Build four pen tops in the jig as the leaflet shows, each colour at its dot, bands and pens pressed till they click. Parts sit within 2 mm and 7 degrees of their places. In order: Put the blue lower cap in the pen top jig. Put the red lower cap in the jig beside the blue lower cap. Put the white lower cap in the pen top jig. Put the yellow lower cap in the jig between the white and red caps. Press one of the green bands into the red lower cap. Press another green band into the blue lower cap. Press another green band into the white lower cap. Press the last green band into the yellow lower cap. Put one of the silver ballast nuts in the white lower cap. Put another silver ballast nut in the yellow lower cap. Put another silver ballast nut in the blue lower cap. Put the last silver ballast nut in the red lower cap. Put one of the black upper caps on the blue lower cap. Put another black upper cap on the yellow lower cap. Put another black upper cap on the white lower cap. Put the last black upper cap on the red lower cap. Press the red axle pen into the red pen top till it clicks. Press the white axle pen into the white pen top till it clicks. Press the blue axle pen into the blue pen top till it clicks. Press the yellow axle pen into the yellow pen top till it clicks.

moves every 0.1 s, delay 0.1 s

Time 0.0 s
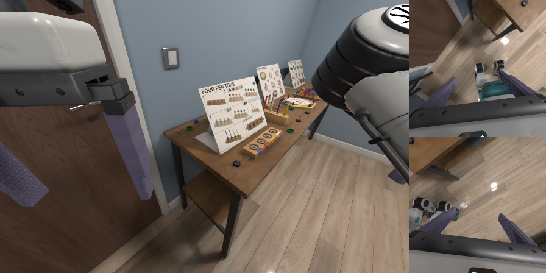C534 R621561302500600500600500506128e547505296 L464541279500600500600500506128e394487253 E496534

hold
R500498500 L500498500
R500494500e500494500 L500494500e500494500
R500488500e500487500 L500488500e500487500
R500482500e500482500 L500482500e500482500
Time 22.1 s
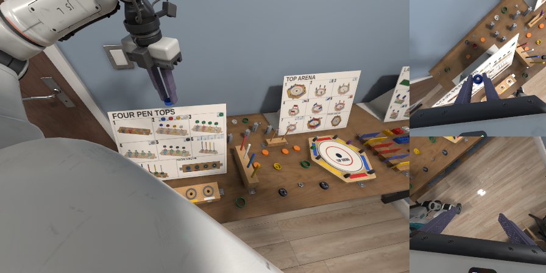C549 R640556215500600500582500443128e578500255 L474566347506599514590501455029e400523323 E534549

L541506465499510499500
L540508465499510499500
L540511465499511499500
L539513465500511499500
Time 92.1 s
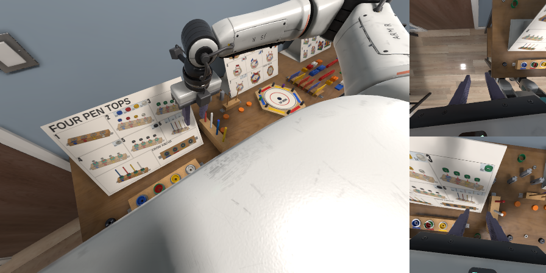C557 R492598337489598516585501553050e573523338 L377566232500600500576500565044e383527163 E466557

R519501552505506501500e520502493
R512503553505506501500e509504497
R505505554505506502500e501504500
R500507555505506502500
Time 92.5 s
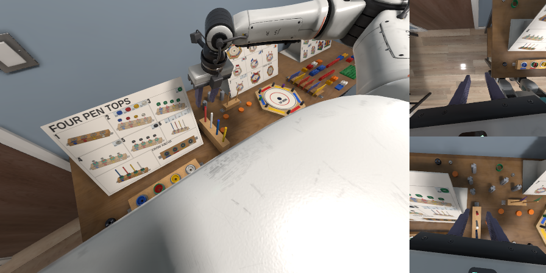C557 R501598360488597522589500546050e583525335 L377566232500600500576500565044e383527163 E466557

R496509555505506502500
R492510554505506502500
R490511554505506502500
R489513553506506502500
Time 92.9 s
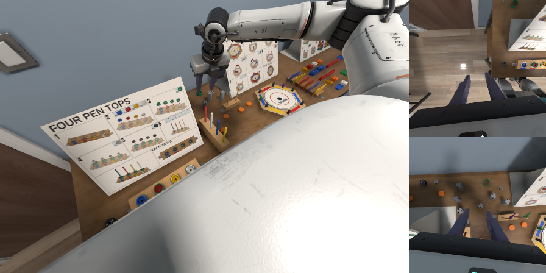C557 R500602384488595529593500537050e577527337 L377566232500600500576500565044e383527163 E466557

R489517551506506502500
R488521549505506502500
R488526547505506502500
R488533541505505501500
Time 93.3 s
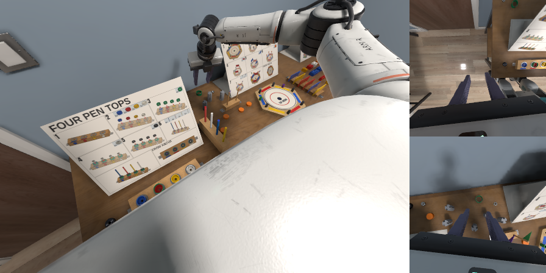C557 R496609406489592536596500529050e564532341 L377566232500600500576500565044e383527163 E466557

R490539533504504501500
R492541522503502501500
R495538511
R496527504
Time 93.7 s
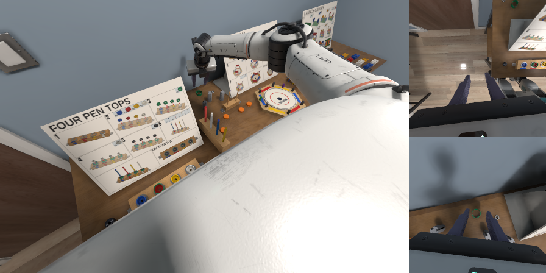C557 R493625421491591541597500523050e549543341 L377566232500600500576500565044e383527163 E466557

R497516500
R498508499
R499505499
R500502500
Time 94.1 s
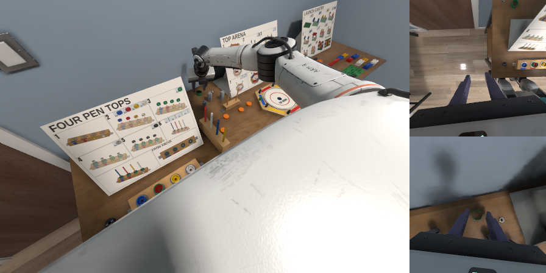C557 R492633422490590542597500523050e545548340 L377566232500600500576500565044e383527163 E466557

hold
hold
R500507500
R500514500
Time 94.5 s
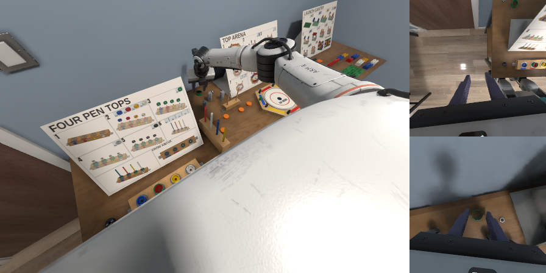C557 R492633422490590542597500523050e545548340 L377566232500600500576500565044e383527163 E466557

R499512500
R499506500
hold
hold
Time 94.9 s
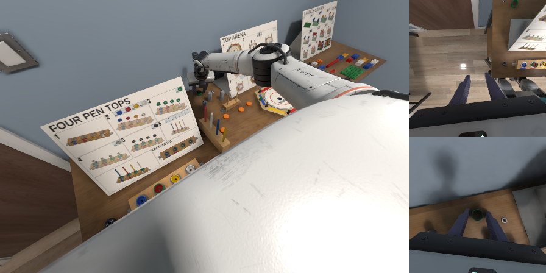C557 R492638422490590542597500523050e543551339 L377566232500600500576500565044e383527163 E466557

R500500500500500500460
R500500500500500500460
R500500500500500500460
hold
R500500500500500500460
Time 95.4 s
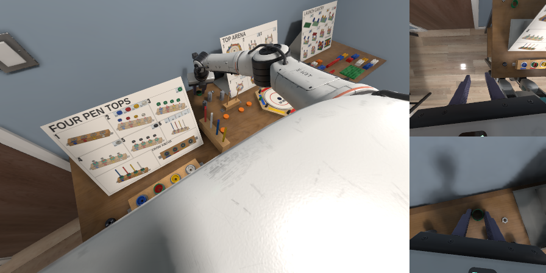C557 R491638422490590542597500523034e543551339 L377566232500600500576500565044e383527163 E466557

hold
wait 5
R500491500
R501480499
R502466495500499500500
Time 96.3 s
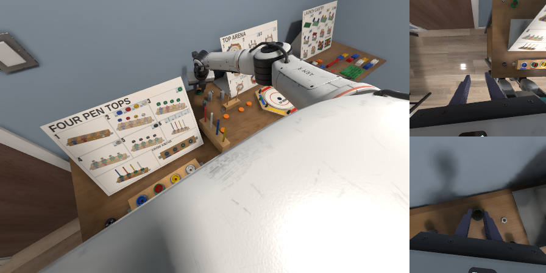C557 R491635422490590542597500523033e544550340 L377566232500600500576500565044e383527163 E466557

R503455489500498500500e527469506
R504452480500495500500e534467504
R506455471499493500500e539470500
R508461464499491500500
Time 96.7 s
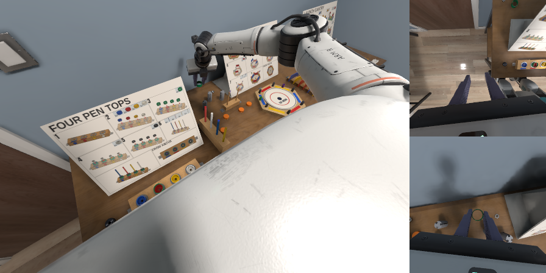C557 R493616416488590543596500528033e556538342 L377566232500600500576500565044e383527163 E466557

R508465458499490500500
R508472453499489499500
R507476451499489499500
R506480449499489500500
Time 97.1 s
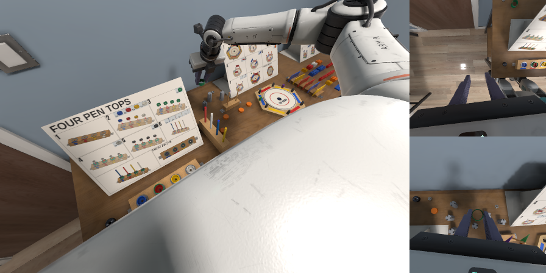C557 R496602397482590541591499542033e574530339 L377567232500600500576500565044e383527163 E466557

R505483447498489500500
R503487445499489499500
R499489445499489499500
R495492444499489500500e512495493
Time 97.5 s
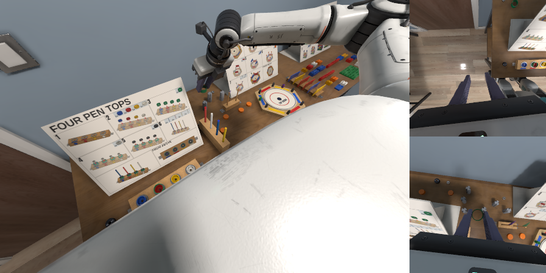C557 R498595374475590537583499556033e587528334 L377567232500600500576500565044e383527163 E466557

R491495444499489500500
R485499445499489499500
R480501447499488499500
R476504449499487500500
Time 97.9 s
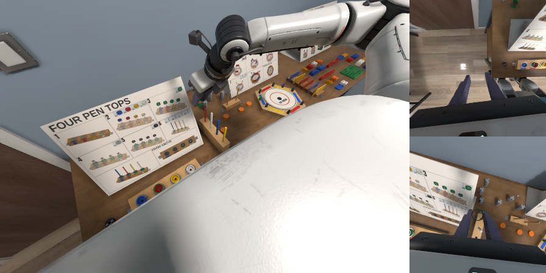C557 R493593350470590532572499569033e589526332 L377566232500600500576500565044e383527163 E466557

R473505450499487500500
R471507451499487500500e465495513
R469507452499487500500e458494512
R469507452499487500500e456497511
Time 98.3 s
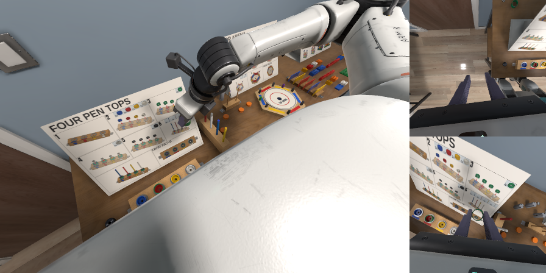C557 R481595328465590526558499582033e576524337 L377566232500600500576500565044e383527163 E466557

R470508452499487500500e453500508
R469508453500487501500e450502505
R469508453500487501500e449504502
R470510453499486501500e449505497
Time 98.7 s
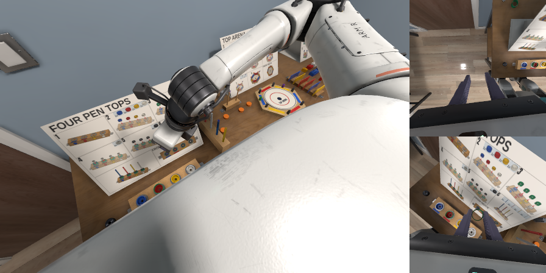C557 R467599307461590518541499591033e555524341 L377566232500600500576500565044e383527163 E466557

R470511453499486500500
R471514454500487500500
R472518455500489501500
R474524458499491501500
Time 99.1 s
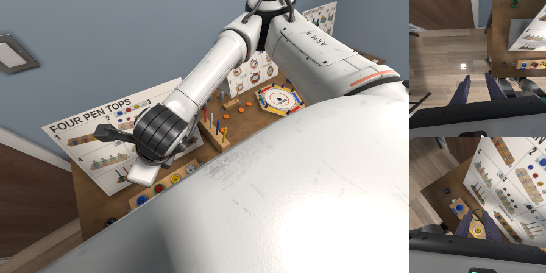C557 R454605287458590510522499598033e531527338 L377567232500600500576500565044e383527163 E466557

R476529463499492501500
R483534473500495501500
R490534483500497500500
R496526493
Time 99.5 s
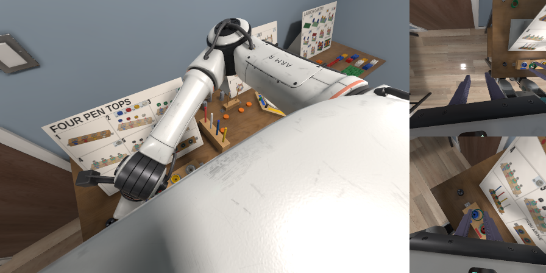C557 R446618273457590506512500599033e514536331 L377567232500600500576500565044e383527163 E466557

R499516499
R501508500
R500504500
hold
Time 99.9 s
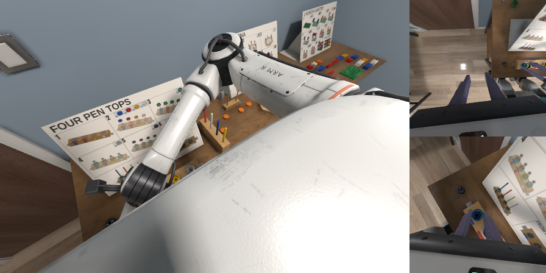C557 R445625272457590505512500599033e511542329 L377567232500600500576500565044e383527163 E466557

hold
hold
R501504500
R501507500
R501509500
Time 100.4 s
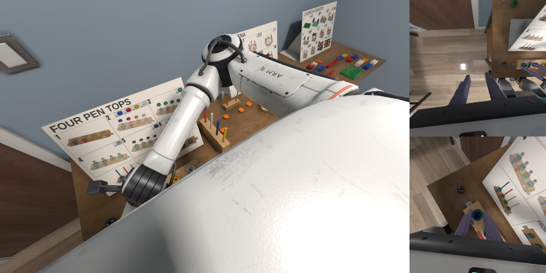C557 R445626272457590505512500599033e511543329 L377567232500600500576500565044e383527163 E466557

R500509500
R500508500
R501509500
R500509500
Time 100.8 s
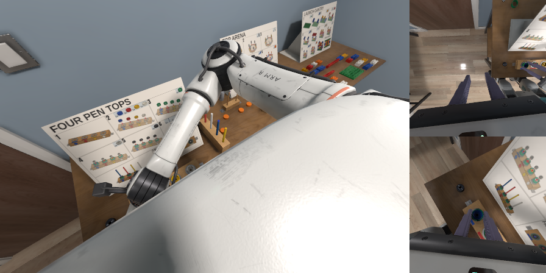C557 R445630272457590505512500599033e511545329 L377567232500600500576500565044e383527163 E466557

R501509500
R501512500
R501513500
R501514500
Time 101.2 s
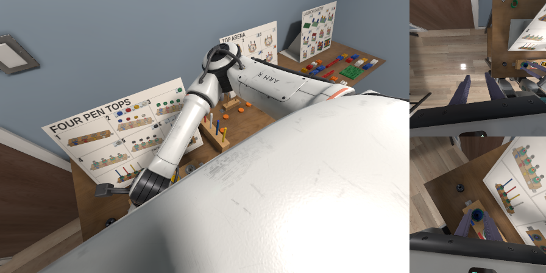C557 R444630272456589505512500599033e511546329 L377567232500600500576500565044e383528163 E466557

hold
hold
R501509500
R501504500
R501502500
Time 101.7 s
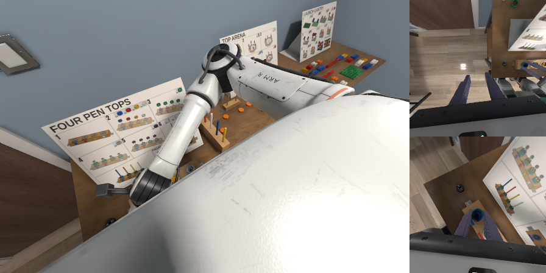C557 R444630272456589506512500599033e511546329 L377567232500600500576500565044e383527163 E466557

R501500500500500499517
hold
hold
hold
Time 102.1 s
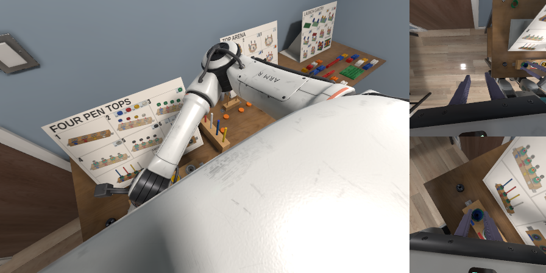C557 R445630272457590506512499599044e511546329 L377567232500600500576500565044e383527163 E466557

hold
hold
R500492500
R500485500499500499500
R503480502499501496500
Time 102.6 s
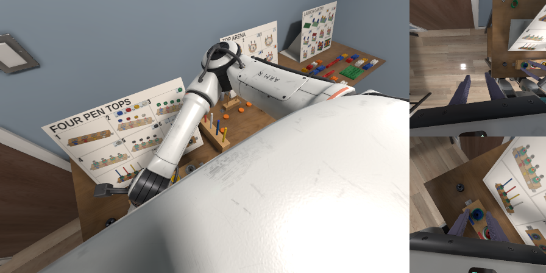C557 R445629272457590506512500599050e511545329 L377567232500600500576500565044e383527163 E466557

R506479505499502492500
R512479509499502487500
R518481513498502484500
R524486516497503483500
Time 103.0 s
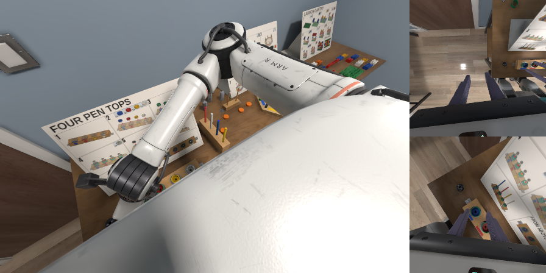C557 R448620274468594505514500599050e511536330 L377567232500600500576500565044e383527163 E466557

R526491517497503483500
R523496515497501485500
R517500514498501488500
R512504512499501491500
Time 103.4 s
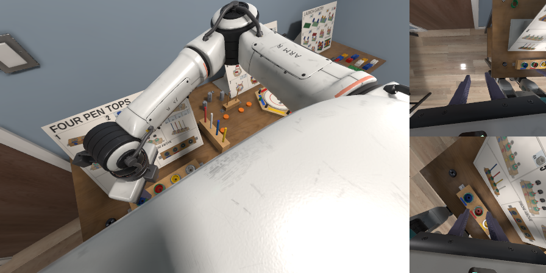C557 R458615281491600501517501599050e515531332 L377567232500600500576500565044e383527163 E466557

R507505510500501495500
R503503506500500498500
hold
hold
